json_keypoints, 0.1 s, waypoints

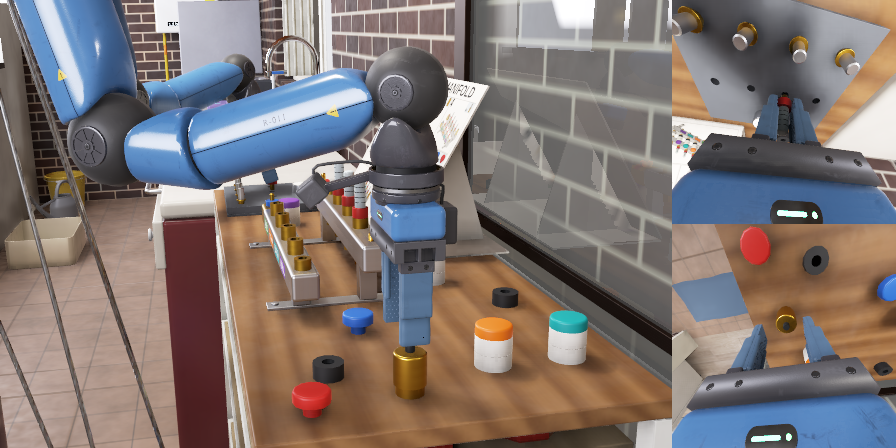R 439 -425 979, 0 0 -100, 1 100 0, 52. L 402 503 953, 26 0 -97, 0 100 0, 20. Base. Camera 245 -1114 1261, 17 95 -25, 98 -19 -2
{"right": {"points": [438.8, -425.4, 1099.2, 438.3, -461.3, 979.1, 438.8, -389.0, 979.3]}, "left": {"points": [371.2, 503.5, 1069.1, 402.4, 523.1, 953.2, 402.5, 483.1, 953.3]}, "base": [0.0, 0.0, 0.000]}

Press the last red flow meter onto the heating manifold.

{"right": {"points": [437.8, -424.9, 1099.4, 438.5, -461.3, 979.5, 438.5, -389.0, 979.3]}, "left": {"points": [373.5, 490.5, 1087.8, 404.7, 500.3, 972.0, 404.7, 480.3, 972.0]}, "base": [0.4, 0.4, 0.001]}
